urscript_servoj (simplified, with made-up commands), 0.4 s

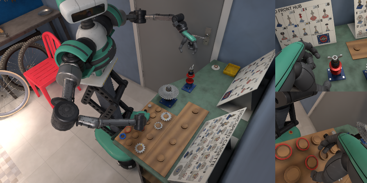R joints 81 74 -113 105 123 -53 -93, 328 -257 64, -1 2 -100, -21 98 2, 54, tips 15 12 124, 24 81 125, 6 81 125, -10 40 66, -21 39 60. L joints 45 59 -39 101 79 -60 25, 525 213 251, -8 -42 -90, -98 19 -1, 40, tips 15 -9 117, 15 -85 118, 6 -43 75, -9 -40 66, -21 -39 60. Torso joints 381. Base. Camera 567 -792 995, -26 62 -74, 95 28 -10
right: servoj([1.4199, 1.2921, -1.9684, 1.8287, 2.1498, -0.9322, -1.6260])
right: rq_move(112)
right: set_thumb([0.015, 0.012, 0.124])
right: set_index([0.024, 0.081, 0.125])
right: set_middle([0.006, 0.081, 0.125])
right: set_ring([-0.010, 0.040, 0.066])
right: set_little([-0.021, 0.039, 0.060])
left: servoj([0.7927, 1.0359, -0.6745, 1.7672, 1.3845, -1.0471, 0.4445])
left: rq_move(147)
left: set_thumb([0.015, -0.009, 0.117])
left: set_index([0.015, -0.085, 0.118])
left: set_middle([0.006, -0.043, 0.075])
left: set_ring([-0.009, -0.040, 0.066])
left: set_little([-0.021, -0.039, 0.060])
set_torso([0.381])
set_base([0.000, 0.000, 0.0000])

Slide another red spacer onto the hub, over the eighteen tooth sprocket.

right: servoj([1.4025, 1.2818, -1.9694, 1.8167, 2.1486, -0.9172, -1.6369])
right: rq_move(111)
right: set_index([0.024, 0.082, 0.125])
right: set_little([-0.021, 0.039, 0.059])
left: servoj([0.7933, 1.0352, -0.6748, 1.7663, 1.3844, -1.0474, 0.4441])
left: rq_move(148)
left: set_thumb([0.016, -0.009, 0.117])
left: set_index([0.015, -0.084, 0.118])
left: set_ring([-0.009, -0.040, 0.065])
set_base([0.000, 0.000, -0.0001])
